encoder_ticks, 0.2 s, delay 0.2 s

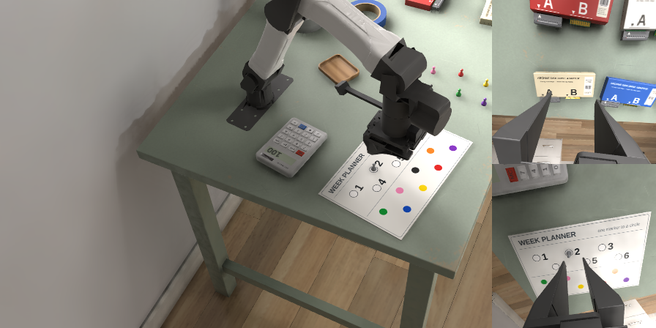R joints -7 25 85 71 88 -7, 391 -340 69, -2 4 -100, 1 100 4, 30. L joints 1 28 72 83 91 1, 400 294 115, -4 1 -100, 0 100 1, 75. Camera 771 -1093 1087, -45 44 -78, 80 58 -13
1967,2338,3019,2852,3049,1972,30,2060,2362,2868,2989,3078,2063,75

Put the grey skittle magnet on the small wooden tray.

1966,2342,3049,2805,3055,1967,30,2060,2362,2868,2989,3078,2063,75
